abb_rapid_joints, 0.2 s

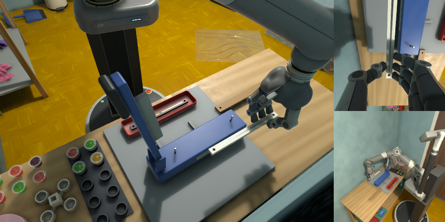R joints -6 62 52 72 -71 82 -158, 614 377 161, -3 -1 -100, -97 -24 3, 12, tips 0 -18 176, 30 17 178, 0 17 178, -30 17 177. Torso joints 797. Base. Camera 893 -7 686, -58 17 -80, 28 96 0
MoveAbsJ [-5.9,62.4,52.4,72.1,-71.4,81.8,-157.6], vmax, fine, tool0;
g_MoveTo 12.1;
Set_thumb [0.0,-18.5,175.7];
Set_index [30.3,16.8,178.5];
Set_middle [0.0,16.9,178.0];
Set_ring [-30.3,17.4,177.4];
Set_torso [796.6];
Set_base [0.0,0.0,0.0];

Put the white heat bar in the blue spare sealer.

MoveAbsJ [1.2,57.7,54.4,84.6,-69.7,76.8,-153.6], vmax, fine, tool0;
g_MoveTo 0.0;
Set_thumb [0.0,2.2,166.7];
Set_index [30.3,5.7,174.4];
Set_middle [0.0,4.0,173.1];
Set_ring [-30.3,7.7,173.7];
Set_torso [795.1];
